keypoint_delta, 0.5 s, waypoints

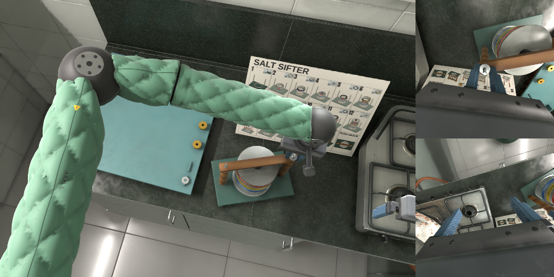R 465 784 109, 0 100 0, -97 0 24, 110. L 251 885 305, 0 100 0, -96 0 29, 23. Camera 1088, 0 93 38, 100 0 0

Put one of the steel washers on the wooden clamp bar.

R500500500 L500497500489500503512500496
